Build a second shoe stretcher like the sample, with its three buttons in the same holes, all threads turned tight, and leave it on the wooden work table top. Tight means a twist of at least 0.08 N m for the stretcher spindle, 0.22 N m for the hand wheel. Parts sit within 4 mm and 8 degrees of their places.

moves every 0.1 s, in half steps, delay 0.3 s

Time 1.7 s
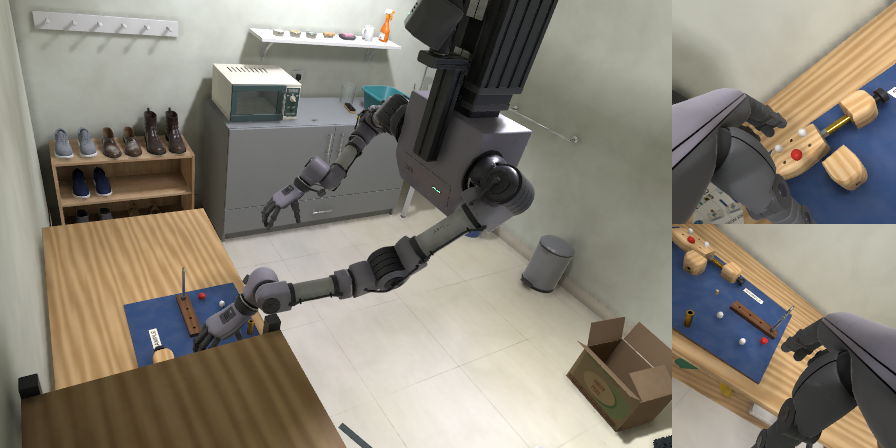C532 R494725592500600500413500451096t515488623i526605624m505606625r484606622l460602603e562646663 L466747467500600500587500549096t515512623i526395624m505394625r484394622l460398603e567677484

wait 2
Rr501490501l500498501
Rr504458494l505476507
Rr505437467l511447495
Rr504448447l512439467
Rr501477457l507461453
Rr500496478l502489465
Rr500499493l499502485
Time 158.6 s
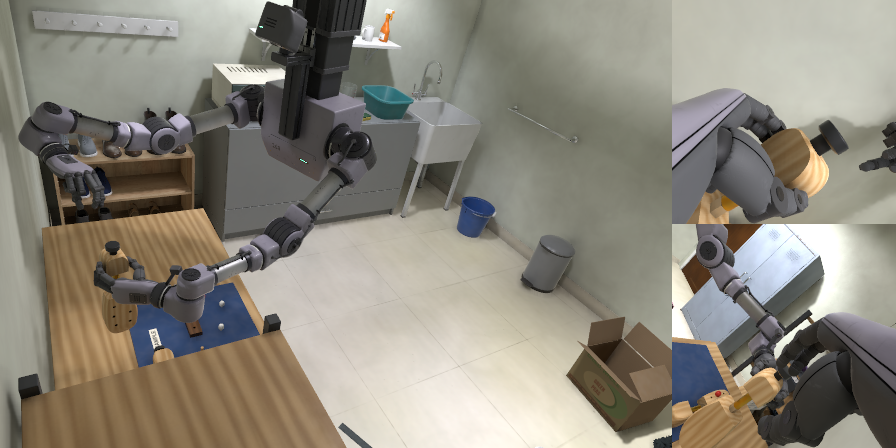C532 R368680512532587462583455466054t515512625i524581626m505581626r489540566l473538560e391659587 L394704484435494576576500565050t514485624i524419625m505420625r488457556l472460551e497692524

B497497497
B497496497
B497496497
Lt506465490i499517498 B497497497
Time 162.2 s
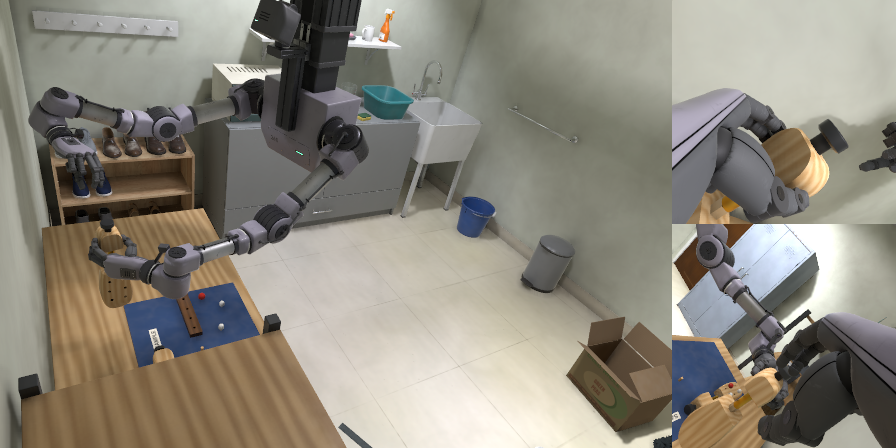C532 R359680535529587460580455461054t515512625i524581626m505581626r489540566l473538560e386659608 L383704505441494580580500559050t515485624i524419625m505420625r488457556l472460551e487692538

B498498498
B498498498
B498497498
B498497498
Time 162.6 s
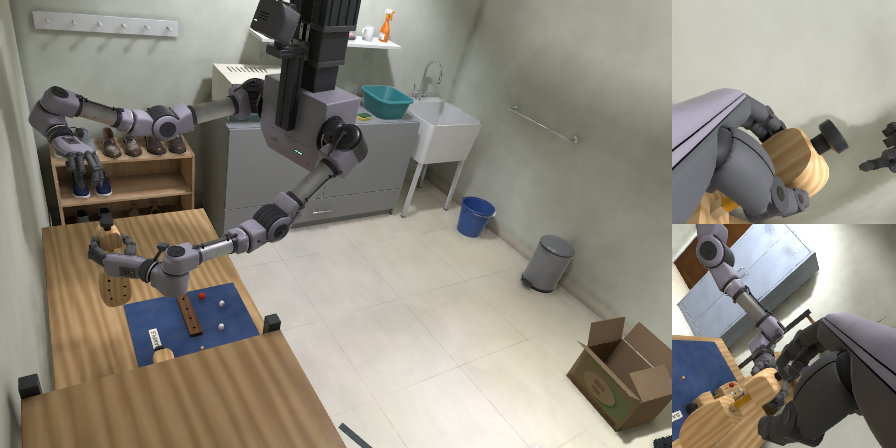C532 R358680537529587460580455460054t515512625i524581626m505581626r489540566l473538560e386659610 L382703507441494581581500559050t515485624i524419625m505420625r488457556l472460551e487692539

B497497497
B497497497
B497497497
B497497497
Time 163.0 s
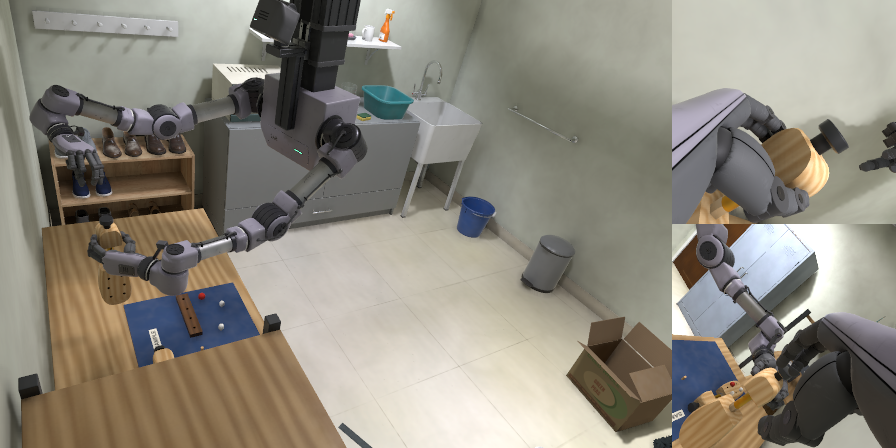C532 R357680540528587460580455460054t515512625i524581626m505581626r489540566l473538560e386659612 L381704509442494581581500558050t515485624i524419625m505420625r488457556l472460551e486692541

B497496497
B497496496
B497496496
B497496496
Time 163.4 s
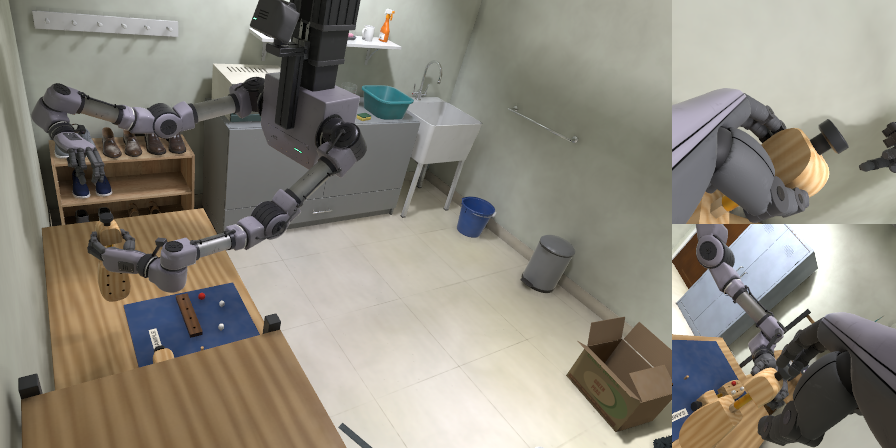C532 R356680543528587460580455459054t515512625i524581626m505581626r489540566l473538560e385659616 L380704512443494582582500558050t515485624i524419625m505420625r488457556l472460551e485692543

B497496497
B497496497
B496496496
B496496496
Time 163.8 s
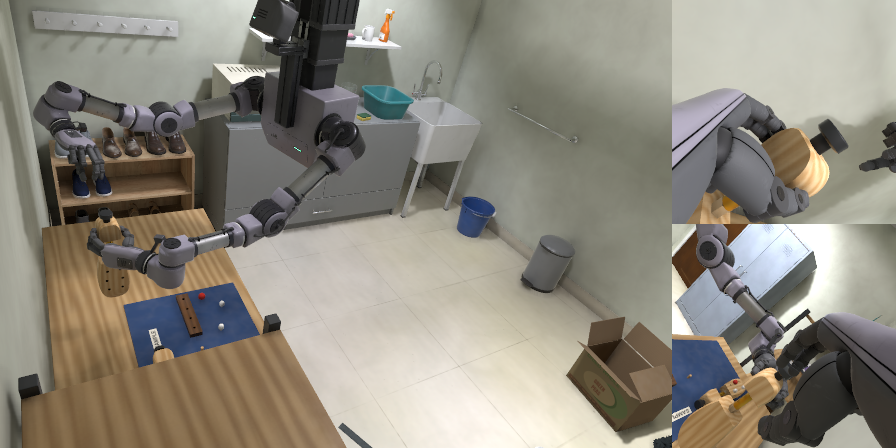C532 R355680547528587459579455458054t515512625i524581626m505581626r489540566l473538560e385659619 L378704516444494582582500557050t515485624i524419625m505420625r488457556l472460551e483692545

B497496496
B497496496
B497496497
B497496497
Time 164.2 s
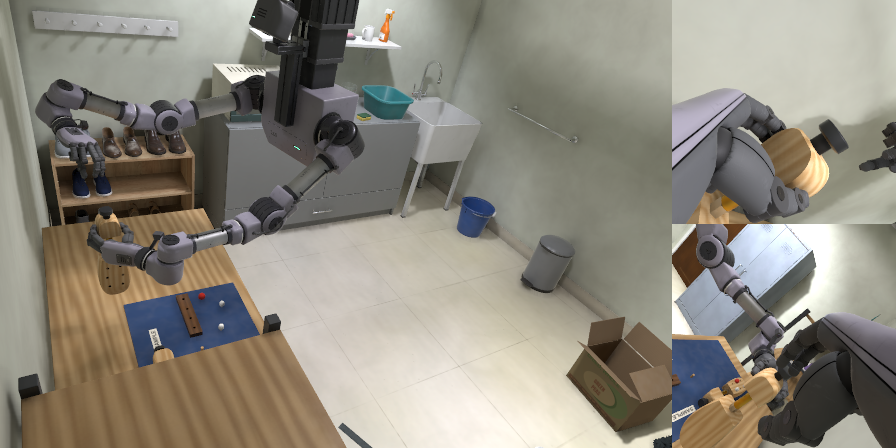C532 R353680551527587459579455457054t515512625i524581626m505581626r489540566l473538560e384659623 L376704520444494583583500556050t515485624i524419625m505420625r488457556l472460551e482692548

B497496497
B497496497
B497497497
B497497497
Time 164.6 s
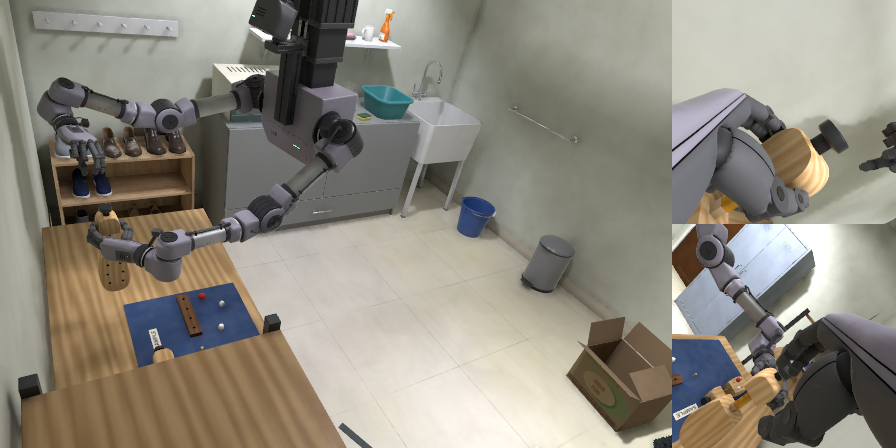C532 R352680555527587459578455456054t515512625i524581626m505581626r489540566l473538560e384659626 L374704523445494584584500555050t515485624i524419625m505420625r488457556l472460551e481692550

B498497497
B498497497
B498498498
B498498498
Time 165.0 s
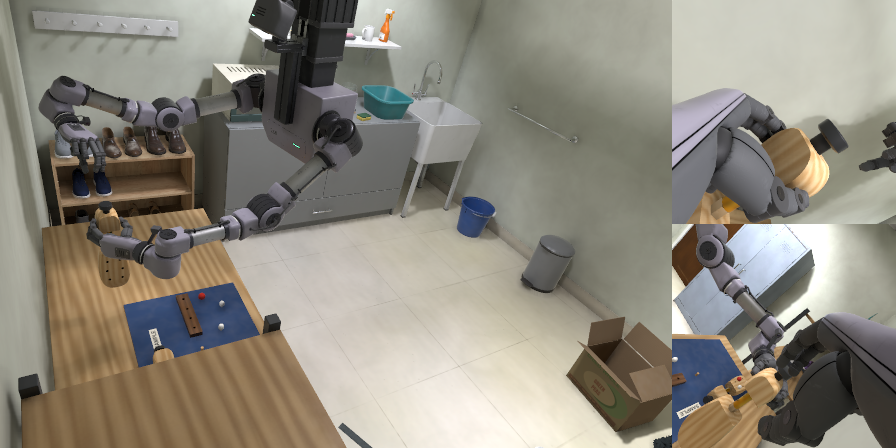C532 R351680558526587459578455456054t515512625i524581626m505581626r489540566l473538560e383659629 L373704526446494584584500554050t515485624i524419625m505420625r488457556l472460551e480692552

B499498498
B499498499
hold
B499499499
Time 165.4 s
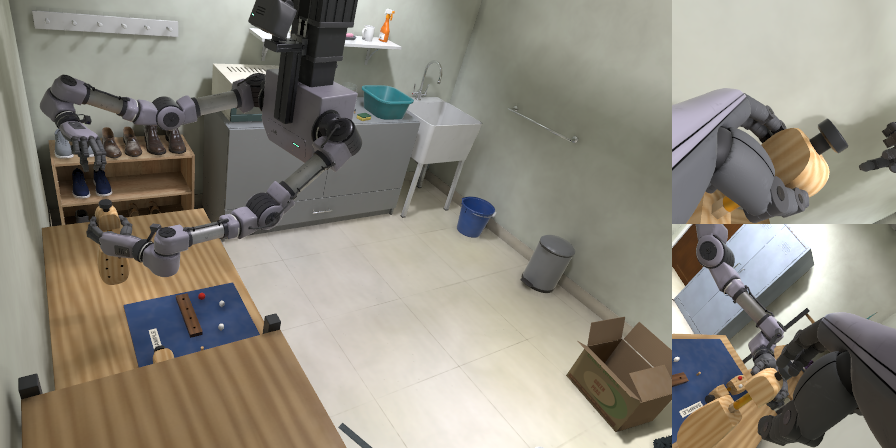C532 R350680560526587458577455455054t515512625i524581626m505581626r489540566l473538560e383659631 L372704529447494584585500553050t515485624i524419625m505420625r488457556l472460551e479692554

hold
hold
hold
hold
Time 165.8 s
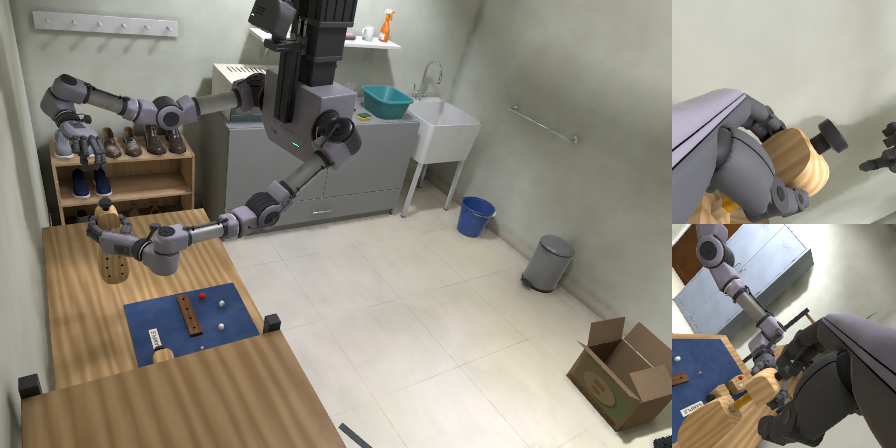C532 R350680561526587458577455455054t515512625i524581626m505581626r489540566l473538560e383659632 L372704529447494584585500553050t515485624i524419625m505420625r488457556l472460551e479692554

B499499499
Lt504465490i499517498
B499499499
B499498499
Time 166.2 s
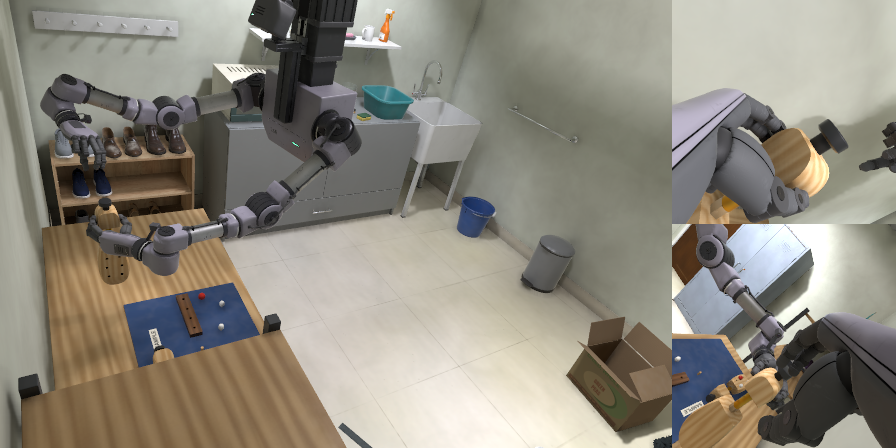C532 R350680561526587458577455455054t515512625i524581626m505581626r489540566l473538560e383659632 L372704529447494585585500553050t515485624i524419625m505420625r488457556l472460551e478692555

B498498498
B498498498
B498498498
B498497498
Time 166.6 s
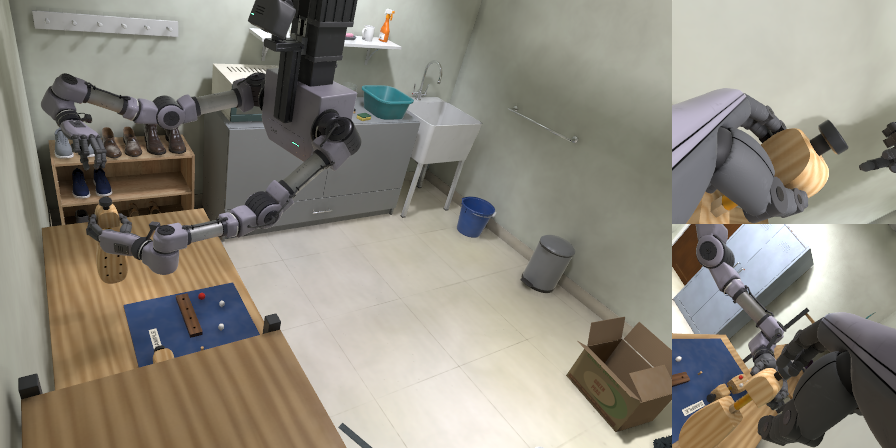C532 R349680563526587458577455455054t515512625i524581626m505581626r489540566l473538560e383659634 L371704531447494585585500553050t514485624i524419625m505420625r488457556l472460551e478692556

B498497497
B497497497
B497497497
B497496497
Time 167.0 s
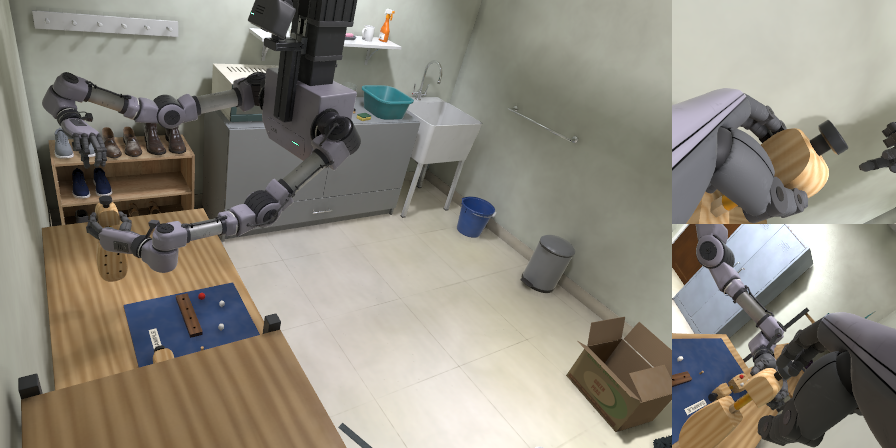C532 R349680566525587458577455454054t515512625i524581626m505581626r489540566l473538560e383659636 L370704534448494585585500552050t514485624i524419626m505420625r488457556l472460551e477692557

B497496497
B497496497
B497496496
B497496496
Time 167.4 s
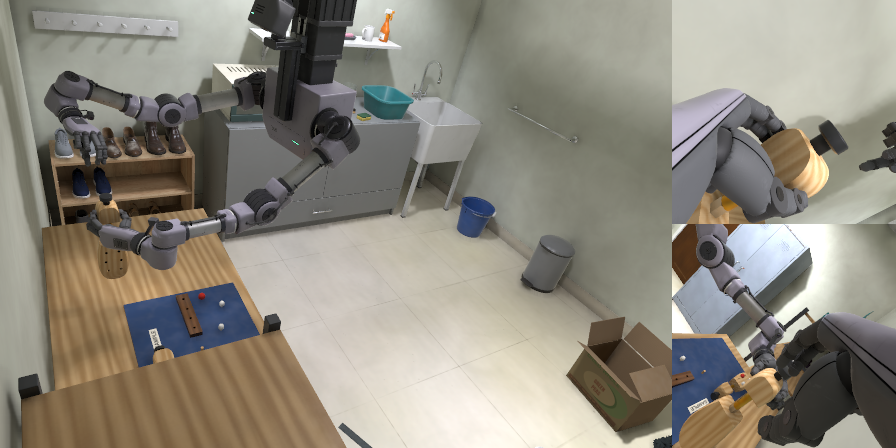C532 R348680569525587458576455453054t515512625i524581626m505581626r489540566l473538560e382659639 L369704537449494586586500551050t514485624i524419626m505420625r488457556l472460551e476692559

Lt506464489m499518495 B497496496
B497496497
B496496497
B496496496
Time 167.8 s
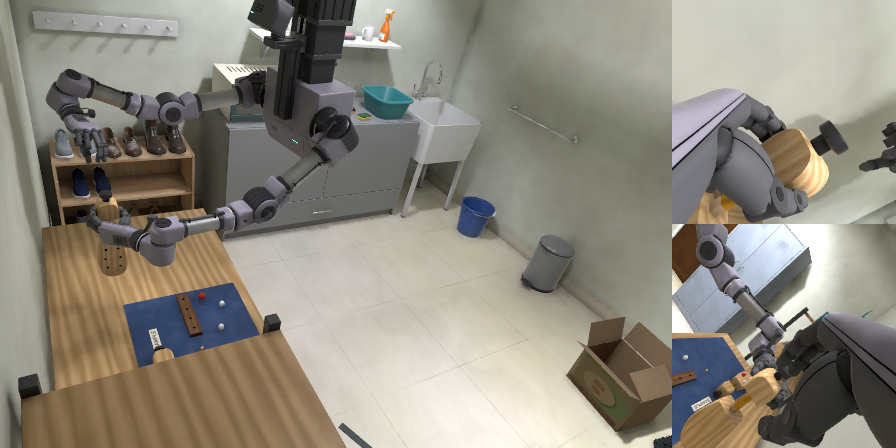C532 R347680573525587458576455452054t515512625i524581626m505581626r489540566l473538560e382659643 L367704541450494586586500550050t514485624i524419626m505420625r488457556l472460551e475692562

B497496496
B497496496
B497496496
B497496497
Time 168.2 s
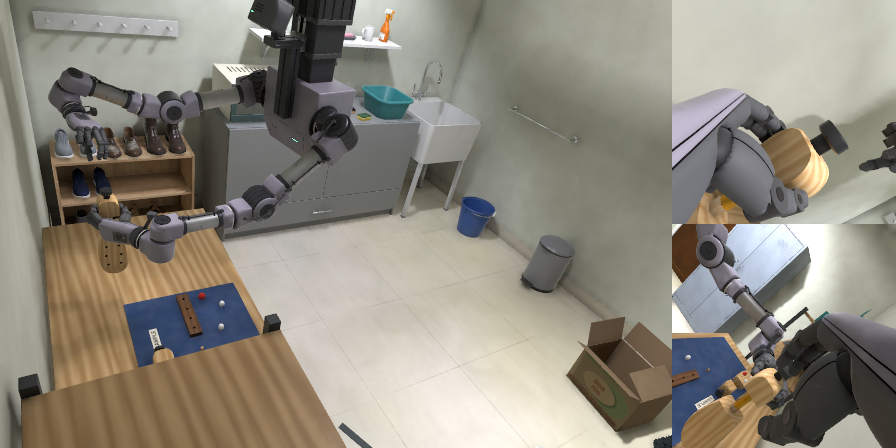C532 R346680577524587457575455451054t515512625i524581626m505581626r489540566l473538560e382659646 L366704544451494587587500549050t515485624i524419626m505420625r488457556l472460551e474692565

B497496497
B497496497
B497497497
B497497497
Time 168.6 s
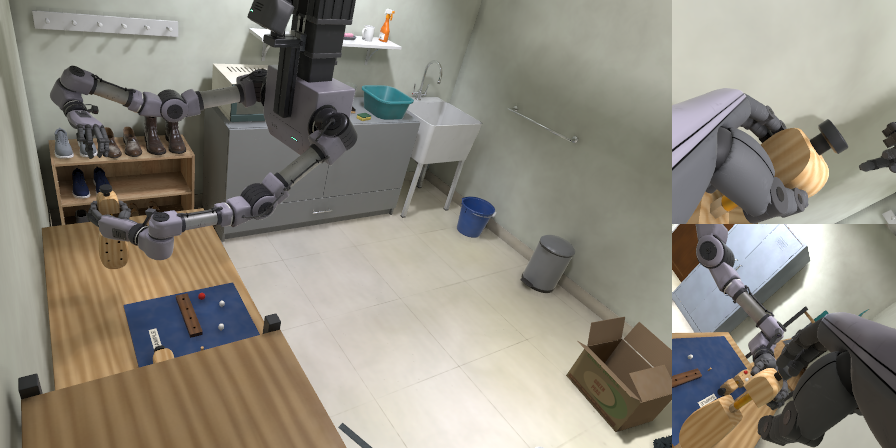C532 R345680581524587457575455451054t515512625i524581626m505581626r489540566l473538560e382659650 L365704548452494587587500548050t515485624i524419626m505420625r488457556l472460551e473692567

B498497497
B498497497
B498498498
B498498498
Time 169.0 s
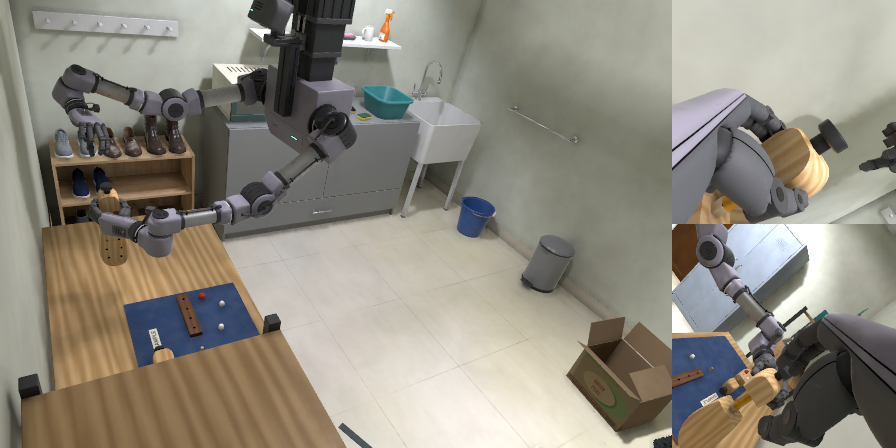C532 R344680584523587457574455450054t515512625i524581626m505581626r489540566l473538560e382659653 L364704551452494588588500548050t515485624i524419626m505420625r488457556l472460551e472692569

Lt506465490i499518497m499518495 B498498498
B498498498
hold
B499499499
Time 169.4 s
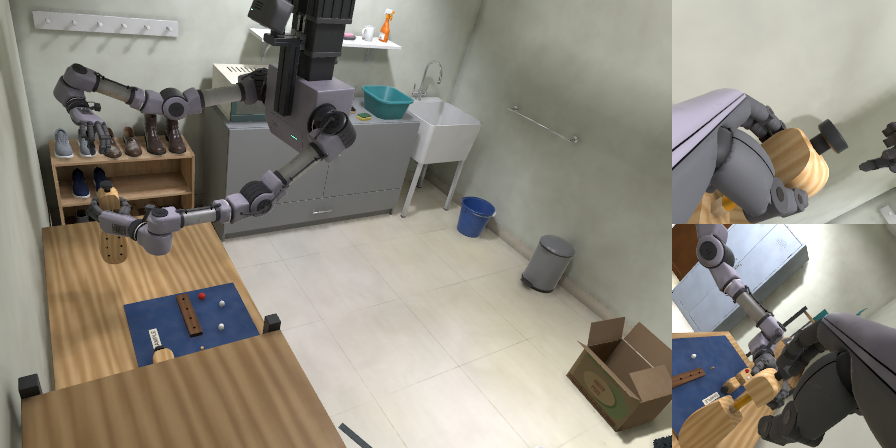C532 R344680587523587457574455450054t515512625i524581626m505581626r489540566l473538560e382659655 L363704553453494588588500547050t515485624i524419626m505420625r488457556l472460551e471692571

hold
hold
hold
B500499500
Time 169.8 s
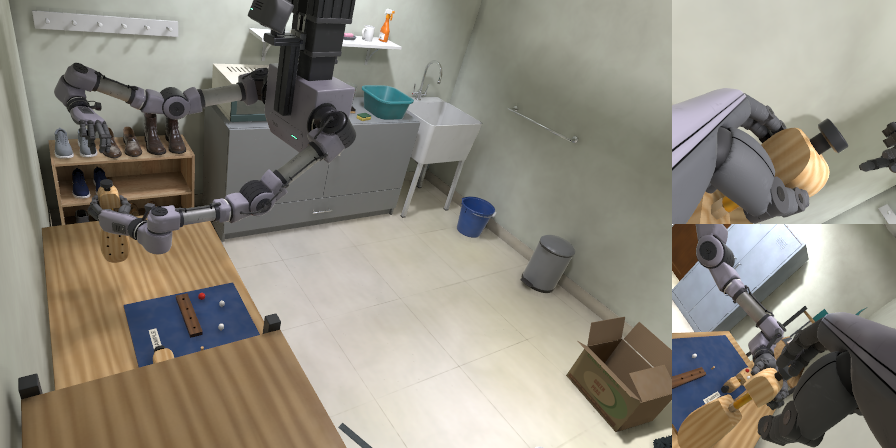C532 R343680588523587457574455449054t515512625i524581626m505581626r489540566l473538560e382659656 L363704555453494588588500547050t515485624i524419625m505420625r488457556l472460551e471692572

hold
hold
B499499499
B498498498
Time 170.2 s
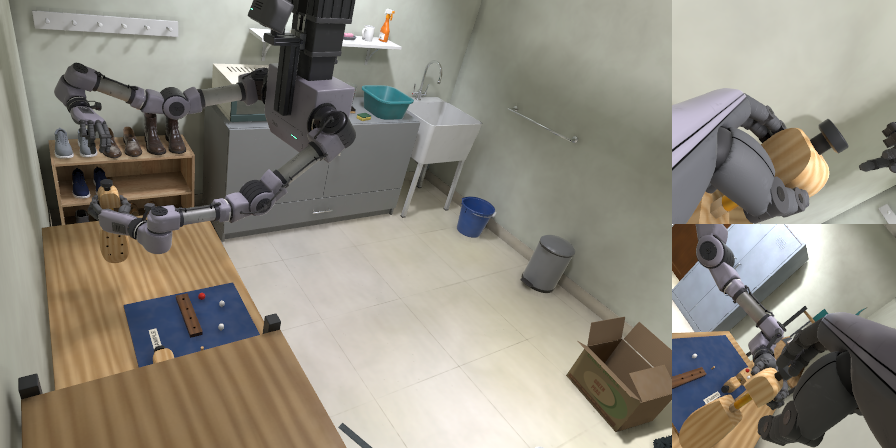C532 R343680588523587457574455449054t515512625i524581626m505581626r489540566l473538560e381659656 L363704555453494588588500547050t515485624i524419625m505420625r488457556l472460551e471692572

hold
B499498498
B498498498
B498498498
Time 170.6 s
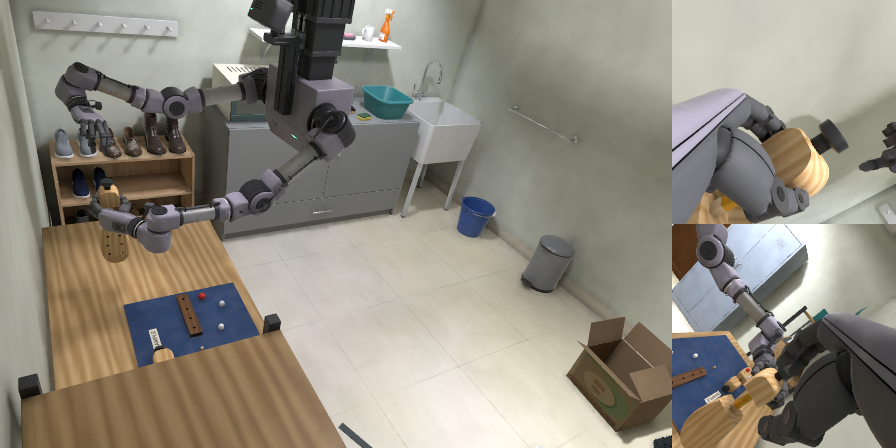C532 R343680590523587457574456449054t515512625i524581626m505581626r489540566l473538560e381659657 L362704556454494588589500546050t515485624i524419625m505420625r488457556l472460551e471692573

B498497498
B498497497
B497497497
B497496497
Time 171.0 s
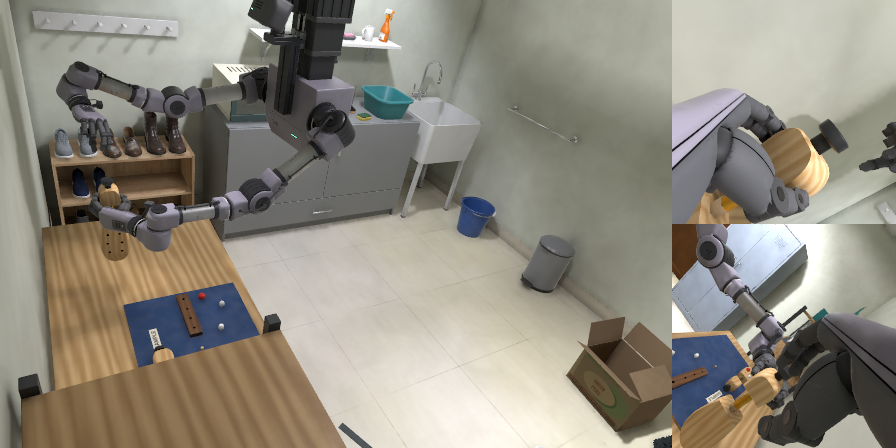C532 R343680592522587456573455449054t515512625i524581626m505581626r489540566l473538560e381659659 L362704558454494589589500546050t516485624i524419625m505420625r488457556l472460551e470692574

B497496497
B497496496
B497497496
B497496497
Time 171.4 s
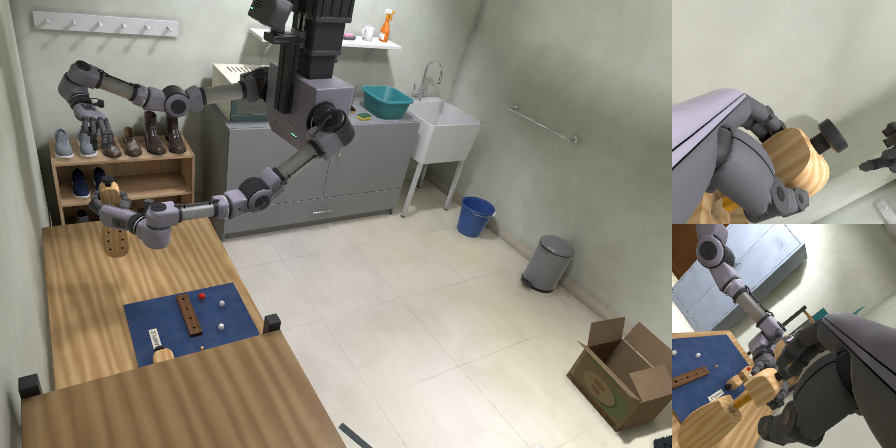C532 R342680595522587456573455448054t515512625i524581626m505581626r489540566l473538560e381659663 L360704562455494589589500545050t516485624i524419625m505420625r488457556l472460551e469692576

B497496497
B496496496
B496496496
B497496497
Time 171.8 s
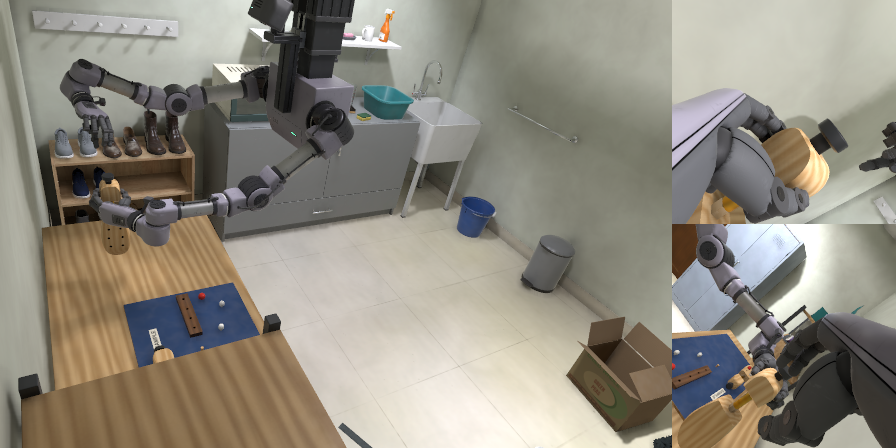C532 R341680599521587456572455447054t515512625i524581626m505581626r489540566l473538560e381659666 L359704565456494590590500544050t515485624i524419625m505420625r488457556l472460551e468692579

B497496497
B497496496
B497496496
B497496496
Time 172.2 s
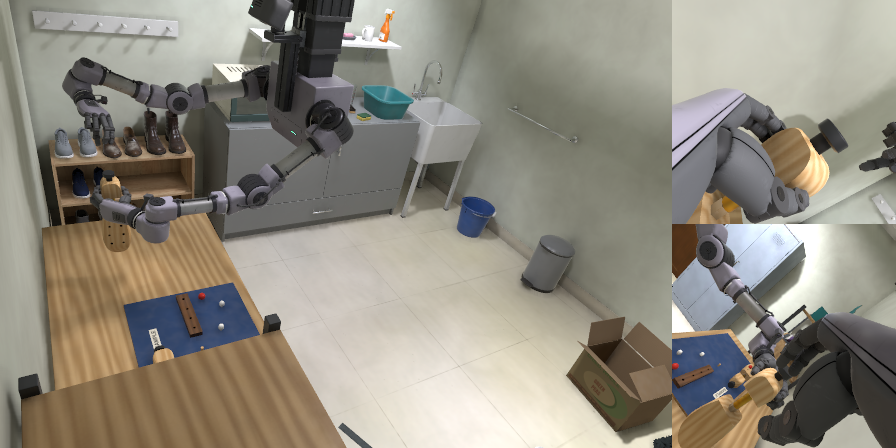C532 R340680603521587456572455446054t515512625i524581626m505581626r489540566l473538560e381659670 L358704569457494590590500543050t515485624i524419625m505420625r488457556l472460551e467692582

B497496497
B497496497
B497496497
B497497497
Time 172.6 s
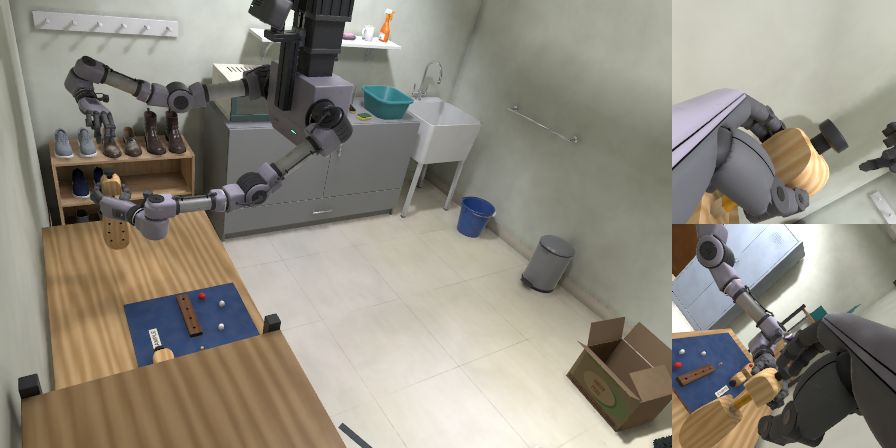C532 R340680607520587455571455445054t515512625i524581626m505581626r489540566l473538560e381659673 L357704573458494591591500542050t515485624i524419625m505420625r488457556l472460551e466692584

B497497497
B497497497
Lt504465490i499517498m499518495 B498497497
B498497498
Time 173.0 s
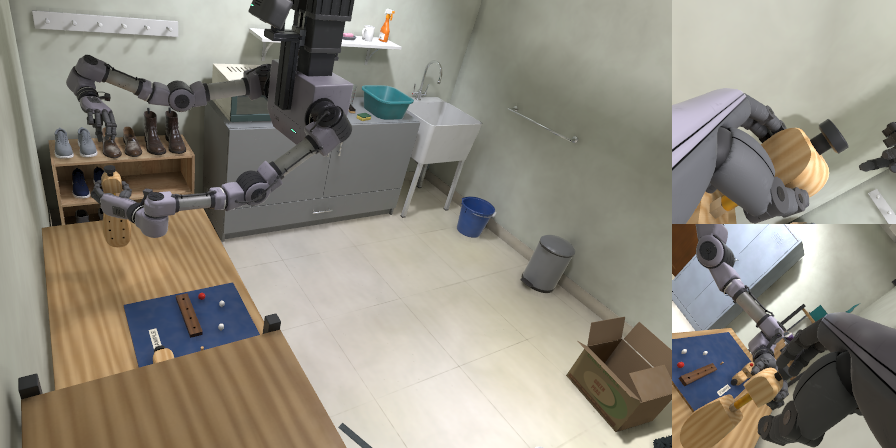C532 R339680611520587455570455445054t515512625i524581626m505581626r489540566l473538560e381659676 L356704576459494591591500541050t515485624i524419625m505420625r488457556l472460551e465692587

B498498498
B498498498
B499498498
B499498499
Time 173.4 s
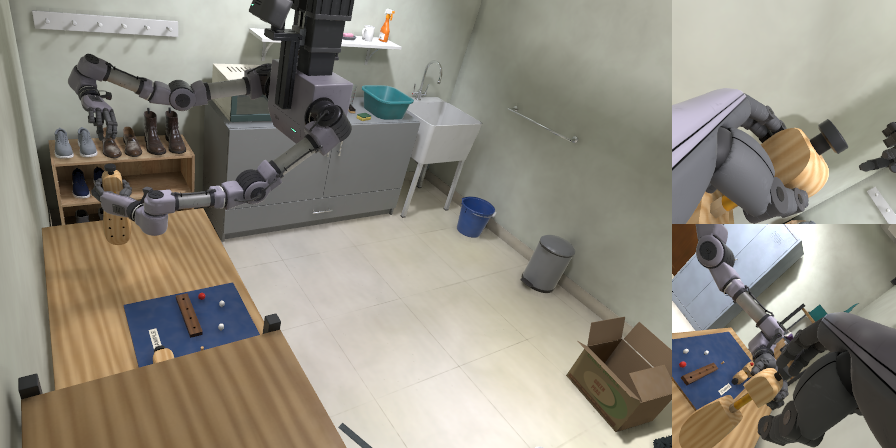C532 R339680614520587455570455444054t515512625i524581626m505581626r489540566l473538560e382659679 L356704579460494591591500540050t514485624i524419626m505420625r488457556l472460551e465692588

hold
B499499499
hold
hold
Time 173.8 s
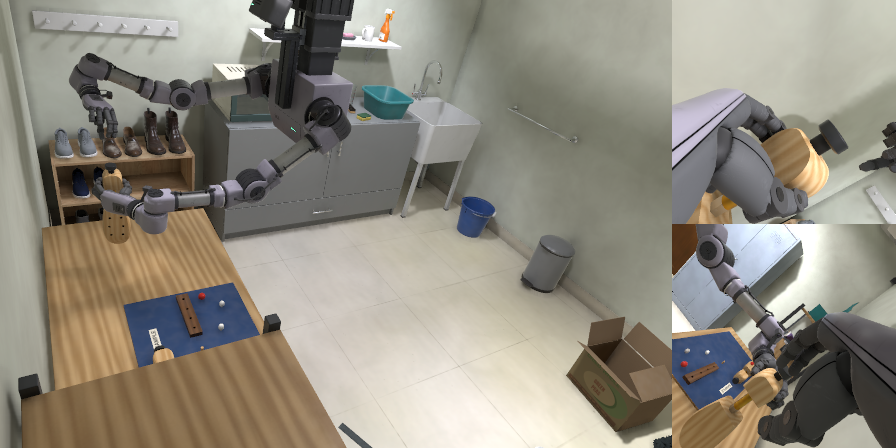C532 R338680615519587455570455444054t515512625i524581626m505581626r489540566l473538560e382659680 L355704580460494591592500540050t514485624i524419626m505420625r488457556l472460551e465692589

hold
hold
B499499499
hold
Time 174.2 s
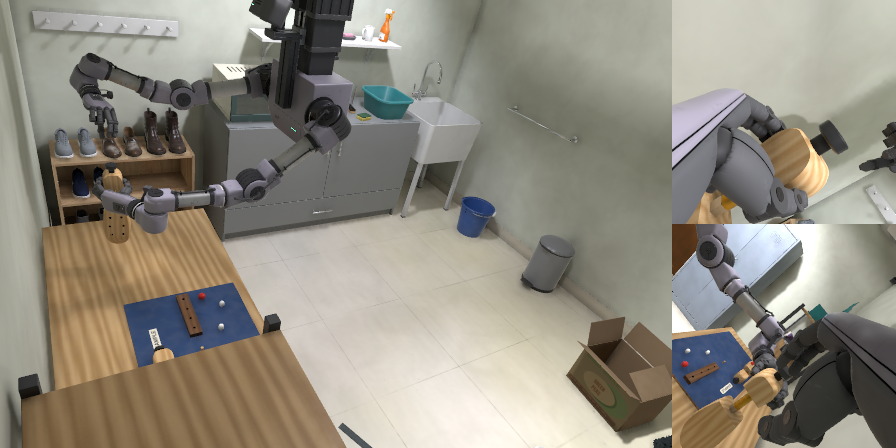C532 R338680615519587455570455444054t515512625i524581626m505581626r489540566l473538560e382659681 L355704581460494591592500540050t514485624i524419626m505420625r488457556l472460551e464692590

B499499499
B499498499
B498498498
B498498498
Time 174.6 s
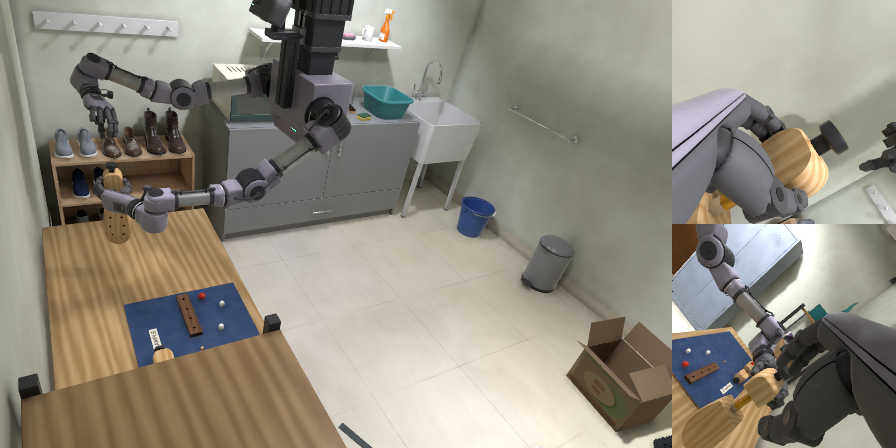C532 R338680616519587455570455444054t515512625i524581626m505581626r489540566l473538560e382659681 L355704582460494592592500540050t514485624i524419626m505420625r488457556l472460551e464692590

B498498498
B498497497
B498497497
Lt506465490i499518497m499518495 B497497497
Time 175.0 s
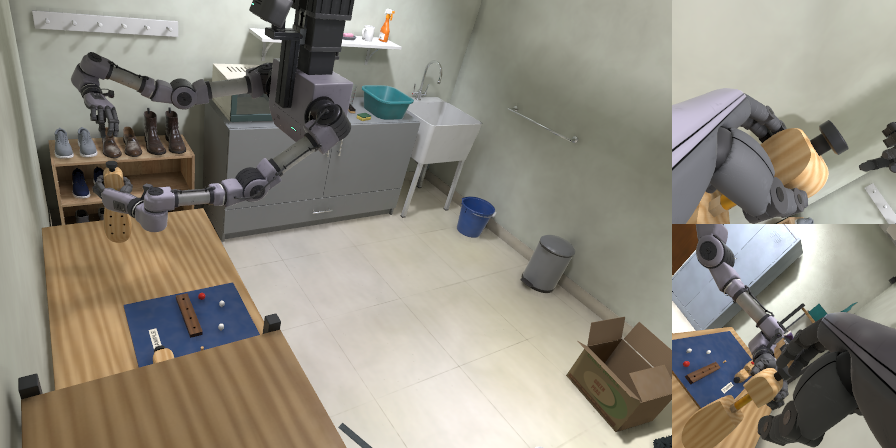C532 R338680618519587455569455443054t515512625i524581626m505581626r489540566l473538560e382659683 L355704584461494592592500539050t514485624i524419626m505420625r488457556l472460551e464692592

B497497497
B497496497
B497496497
B497496497
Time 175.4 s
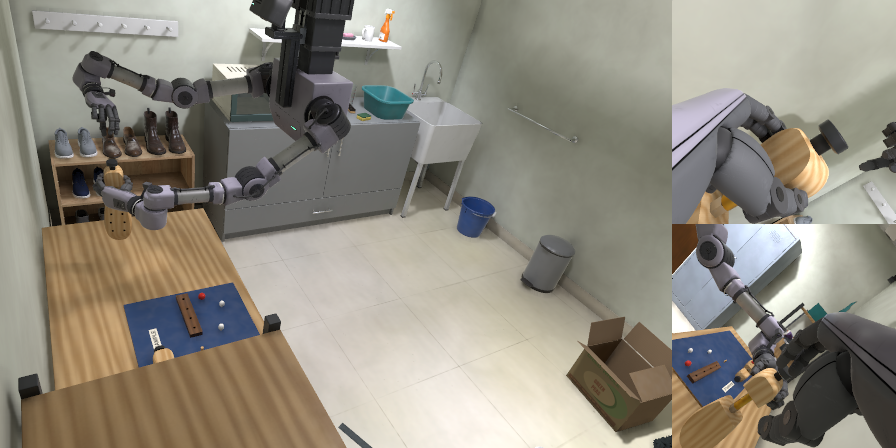C532 R338680622519587455569455443054t515512625i524581626m505581626r489540566l473538560e382659686 L354704587462494592592500538050t515485624i524419626m505420625r488457556l472460551e463692594

B497496496
B497496496
B497496496
B496496497
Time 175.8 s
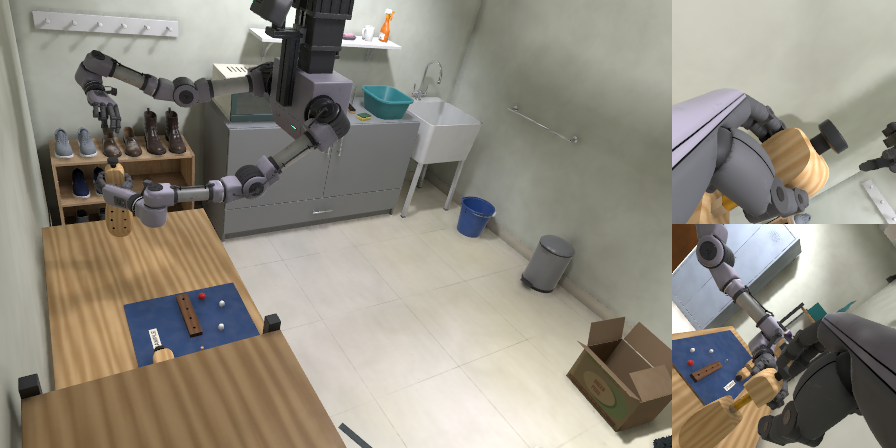C532 R337680626518587454568455442054t515512625i524581626m505581626r489540566l473538560e382659690 L353704591463494593593500537050t515485624i524419626m505420625r488457556l472460551e462692596

B496496496
B497496496
B497496496
B497496497
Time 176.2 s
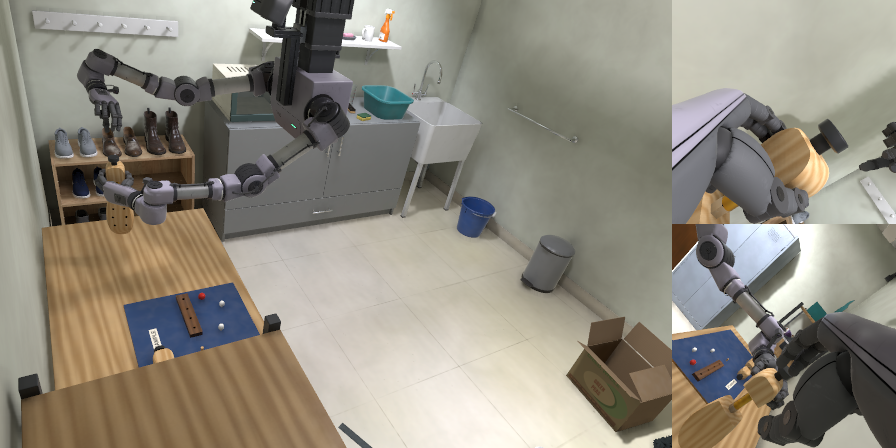C532 R337680630518587454567455441054t515512625i524581626m505581626r489540566l473538560e383659693 L352704595464494593593500536050t515485624i524419626m505420625r488457556l472460551e462692599

B497496497
B497496497
B497496496
B497496497
